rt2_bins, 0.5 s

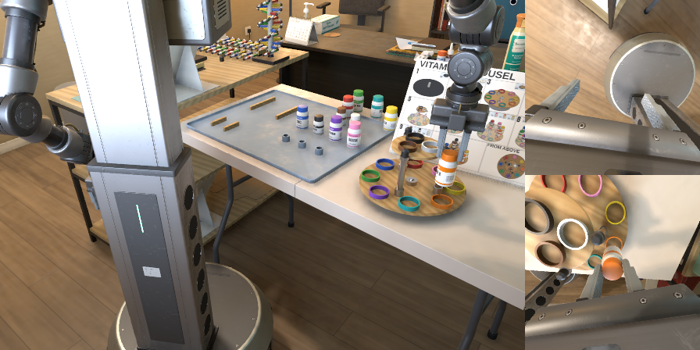R 5 -709 891, 0 1 -100, -28 -96 -1, 34. L 95 248 584, 8 -3 -100, -13 -99 1, 110. Base. Camera -934 -457 1373, 84 17 -51, 18 -98 -3

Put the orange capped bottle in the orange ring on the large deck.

0 128 128 100 128 128 128 192 128 128 128 128 128 128 0 128 128 128
